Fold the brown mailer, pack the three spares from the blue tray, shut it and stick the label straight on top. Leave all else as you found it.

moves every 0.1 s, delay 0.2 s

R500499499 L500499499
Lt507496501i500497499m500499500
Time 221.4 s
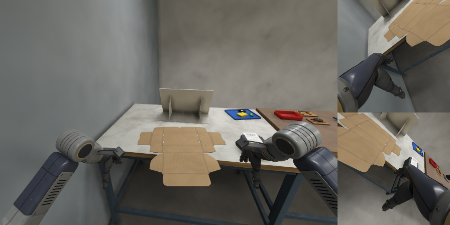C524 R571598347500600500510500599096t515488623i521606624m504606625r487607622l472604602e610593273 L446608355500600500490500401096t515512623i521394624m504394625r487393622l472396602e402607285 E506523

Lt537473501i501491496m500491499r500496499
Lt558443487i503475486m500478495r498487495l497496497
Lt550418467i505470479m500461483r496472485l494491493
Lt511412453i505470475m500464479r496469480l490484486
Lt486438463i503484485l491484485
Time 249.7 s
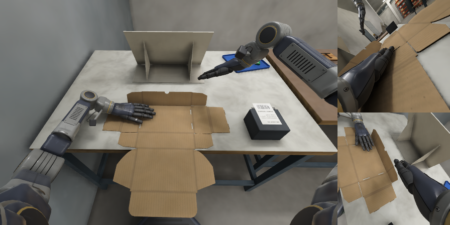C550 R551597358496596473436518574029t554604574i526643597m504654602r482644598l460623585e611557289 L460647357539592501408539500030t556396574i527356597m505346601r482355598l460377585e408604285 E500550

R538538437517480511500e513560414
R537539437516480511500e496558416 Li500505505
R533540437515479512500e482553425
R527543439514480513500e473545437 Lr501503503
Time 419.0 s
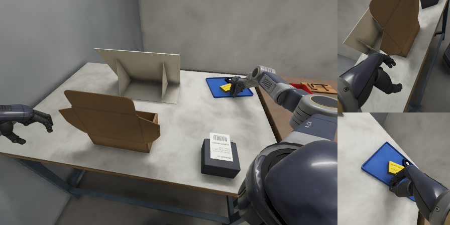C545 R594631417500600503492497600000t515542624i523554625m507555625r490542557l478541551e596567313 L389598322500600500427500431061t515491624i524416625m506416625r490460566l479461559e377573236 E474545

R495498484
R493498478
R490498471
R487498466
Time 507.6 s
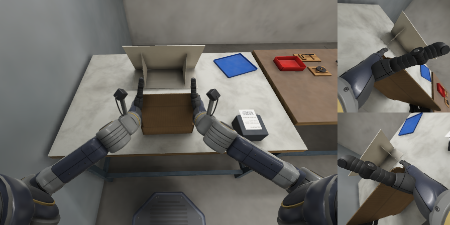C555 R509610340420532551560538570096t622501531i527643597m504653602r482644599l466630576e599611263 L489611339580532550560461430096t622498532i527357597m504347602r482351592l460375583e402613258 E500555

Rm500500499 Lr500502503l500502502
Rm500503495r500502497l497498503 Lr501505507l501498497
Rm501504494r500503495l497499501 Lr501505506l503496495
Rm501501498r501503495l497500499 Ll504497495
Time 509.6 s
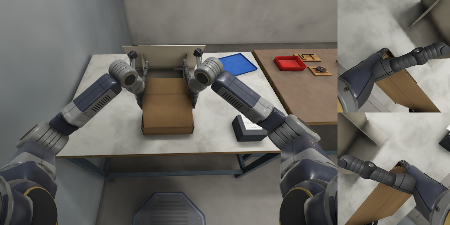C555 R508623361424562518564571528096t622501531i527643597m506658597r482646596l459626581e589594296 L487625361577561521564427476096t622498532i527357597m504347602r483355597l465377585e410597292 E500555

R499521507488509491500m497490512r499502497l506499502e477487519 L502520509489490509500l490498496
R500521506489509490500m497489513r498503495l508500501e476487517 L500520507489490510500l490499496
R502520506490509490500m498488512r499500499e475489515 L499520505488491510500l497502501
R503520505490508490500m500493506r500498503l501503496 L498521503488493510500l503501502
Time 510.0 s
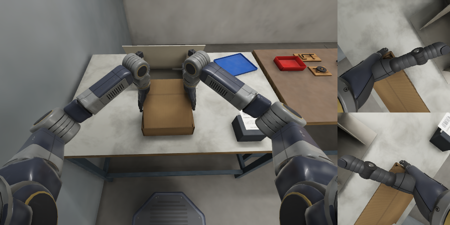C555 R510632366434574513575566507096t622501531i527643597m503652604r482647595l461626582e580589304 L486634366566573519574433499096t622498532i527357597m504347602r483355597l457374581e418592300 E500555

R503514503493505493500m503500499r501497504l495502496 L499514501492496507500l508498498
Rm505510489l490502496 L500505500l509496495
Rm505512487l494499500 Ll508496495
Rm501507493l499499501 L501500498501499500500l505496495
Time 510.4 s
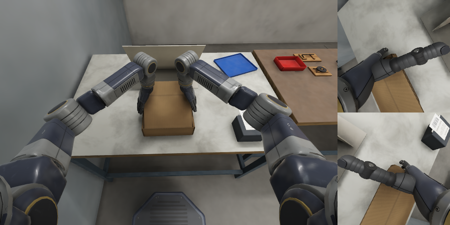C555 R511640367444583508582556492096t622501531i527643597m504646609r482645597l462627580e570585308 L484641367556582512581443514096t622498532i527357597m504347602r483355597l460375583e427589306 E500555

Rm498501499l502499502 Ll498497495
Rm497498502l503502498 L500500499500500500500l494502502
Rm498498502l503503495 Ll494505506
R500501500500501500500 L501501500l497505507
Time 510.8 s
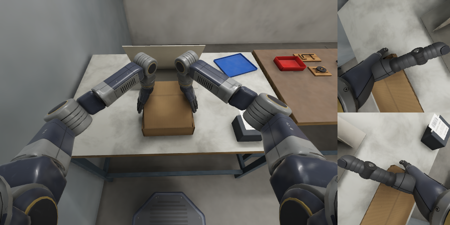C555 R511640368444583509582556492096t622501531i527643597m506655600r482645597l459625582e570585309 L484641368556582513581443514096t622498532i527357597m504347602r483355597l465371578e427589306 E500555

Rl500499500 L501501500500499501500t499502499
Rl497500499 L501500499
Rl495501497 Ll499499499
Rl494502496 Lt500501500l498497495
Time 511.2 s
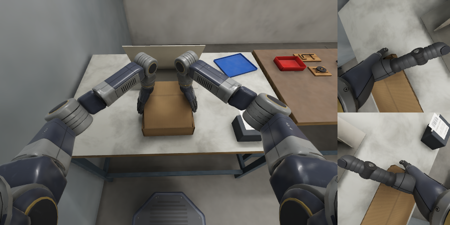C555 R511640368445583509582556491096t622501531i527643597m504653601r482645597l461626581e570585309 L484641368555582513581443515096t622499532i527357597m504347602r483355597l460376585e428589306 E500555

Rl495502495 Lt501499496
R500495498503500501500l497502495 L501495498503501499500l499497495
R501488496508498503500l502500500 L500488496508502497500t500500499
R502484494510498504500l506501499 L499484494510502497500t499503501l500497495
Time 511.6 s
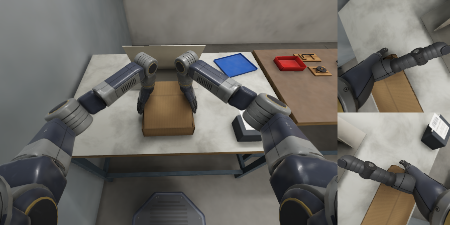C555 R511640368444583509582556492096t622501531i527643597m504653601r482645597l455627579e570585309 L484641368555582513581443514096t623497530i527357597m504347602r483355597l459375583e428589306 E500555

R504485493509498503500l508502498 L497485494509502497500t499504502
R507488494507498503500l507504495 L493488494508502497500l500499498
R507492496505498503500l500501499 L493493496505501498500t500501501l500500499
Rl497499501 L496497498l500499500
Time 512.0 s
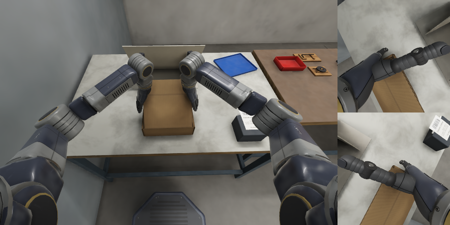C555 R512633366440578518579561502096t622501531i527643597m504653601r482645597l462626581e577587306 L483635366560577522578438503096t622499531i527357597m504347602r483355597l459374581e421591303 E500555

Rl496497504 Ll500499499
Rl498497504 L500499499500500500500l500500499
Rl499497503 Ll501503503
Rl500499501
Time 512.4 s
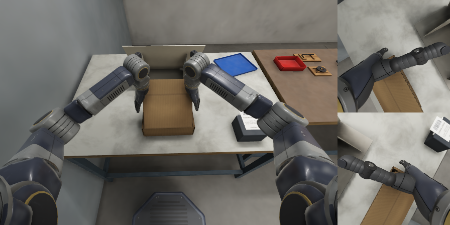C555 R513632366438576520578562505096t622501531i527643597m504653601r482645597l460625582e581589303 L482634366561576524578437501096t622498532i527357597m504347602r483355597l460374582e418592300 E500555

R502498498501500500500l500499501 L498498498501500500500
R505496497502499501500 L495496497503501499500l500500501
R514494496503498502500l500499501 L487495495504502498500
R522493495504498502500 L478494494504502498500
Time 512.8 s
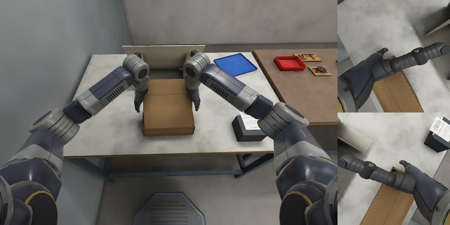C555 R514632365438576520578562506096t622501531i527643597m504653601r482645597l460624584e581589303 L481633365561575525578437500096t622498532i527357597m504347602r483355597l460377585e418592300 E500555

R518494496 L482496496
R507498497501499501500 L493498498501501499500
R501500499
hold
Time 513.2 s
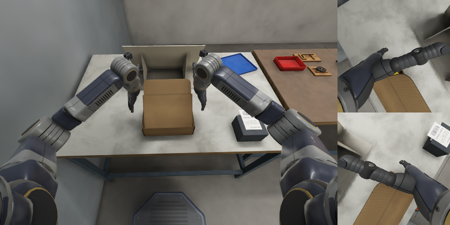C555 R521629364436573522576564510096t622501531i527643597m504653602r482645597l460623585e588591299 L474631364563573527576435495096t622498532i527357597m504347602r483355597l460377585e411595295 E500555

hold
hold
hold
L500499498
hold
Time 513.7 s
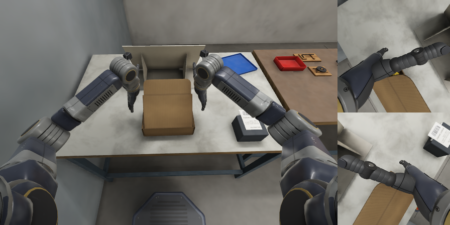C555 R521629364435573522576564511096t622501531i527643597m504653602r482645597l460623585e588591298 L474631364564572527576435495096t622498532i527357597m504347602r483355597l460377585e411595294 E500555

hold
R511467501505487497500e512481503 L497494489502508500500
R520438501510473493500e523466503 L493488477504517501500
R515447497511467492500e521471500 L489483464505525501500e473500477
R504471495511466492500e515484497 L489482453507532501500e469501468
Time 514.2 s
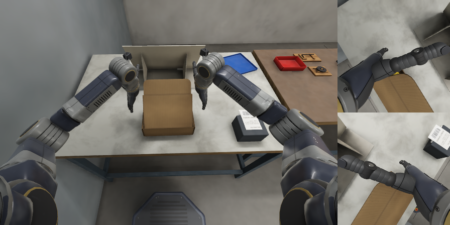C555 R523624364435573519576563519096t622501531i527643597m504653602r482645597l460623585e591588298 L474630362565572524575435491096t622498532i527357597m504347602r483355597l460377585e409595292 E500555

R499485495512467492500e511491495 L495491441508536501500e471507460
R497490495512467493500e510494494 L504503430507536502500e477512454
R497492495511467493500e509495494 L510510423507536502500e483514450
R496492494511468492500e507495495 L515513421507536501500e485510449
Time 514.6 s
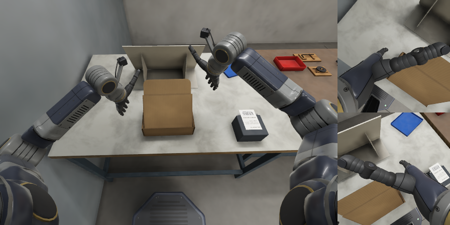C555 R526608363440580500562546564096t622501531i527643597m504653602r482645597l460623585e598579297 L470624342569572501563440451096t622498532i527357597m504347602r483355597l460377585e397597279 E500555

R491494493512468492500e504497498 L518515425507536501500e487503456
R483497493512467493500e500498501 L521516435508537501500e489497471
R469503494511467493500e491498509 L528519461508537502500
R456508493511469493500e482501515 L534522487507535502500
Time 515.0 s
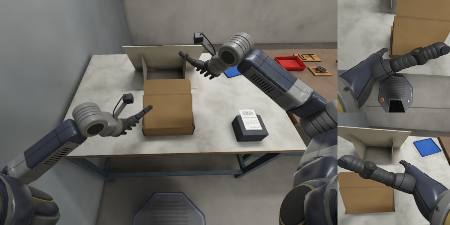C555 R524606361453588488525527593096t622501531i527643597m504653602r482645597l460623585e601577295 L476630307560575474528449419096t622498532i527357597m504347602r483355597l460377585e390601257 E500555

R454511494510472493500e478501517 L535522503506531502500
R459511494509476494500e479501515 L532519510505526501500
R470506494507483496500e484499511 L525514509504519500500
R480503494504489498500e490499507 L517509505503512500500
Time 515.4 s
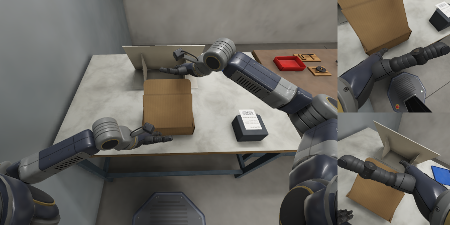C555 R508609358471594484481511598096t622501531i527643597m504653602r482645597l460623585e595576301 L489639297539581456483459410096t622498532i527357597m504347602r483355597l460377585e392600266 E500555

R490501496 L509504502502506500500
R498500498501499500500
hold
R500500500
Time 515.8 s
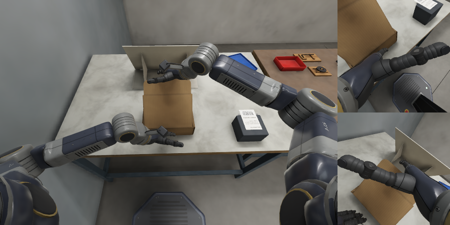C555 R499611356478596486463505593096t622501531i527643597m504653602r482645597l460623585e590576304 L497643300529583452464462415096t622498532i527357597m504347602r483355597l460377585e398601276 E500555

hold
R500499499
hold
L500500499
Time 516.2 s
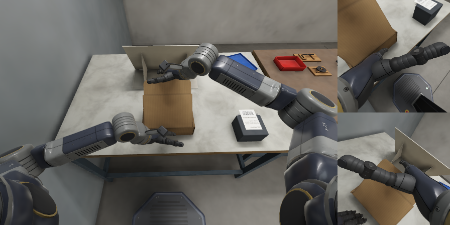C555 R499611356477596486463505593096t622501531i527643597m504653602r482645597l460623585e590576304 L497643300529583452464463414096t622498532i527357597m504347602r483355597l460377585e398601276 E500555

L500500500
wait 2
L500500499
hold
R500502498499500500500 L500500501
R501507496 L501499504
R501510495498500500500 L501499507
